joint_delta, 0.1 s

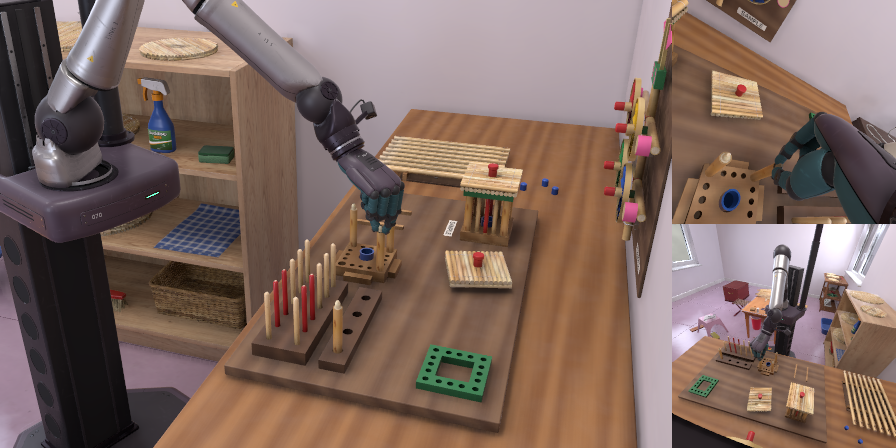R joints -30 33 2 99 -58 23 79, 567 255 125, 5 0 -100, 100 4 5, 0, tips 15 36 124, 17 53 125, 6 44 64, -10 41 57, -22 41 52. Torso joints 671. Base. Camera 1224 -633 684, -58 68 -45, 76 65 0

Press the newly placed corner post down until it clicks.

R509493512500515512479500t501509497i502489496m500501498r500501499l500500500 T499 B500500500
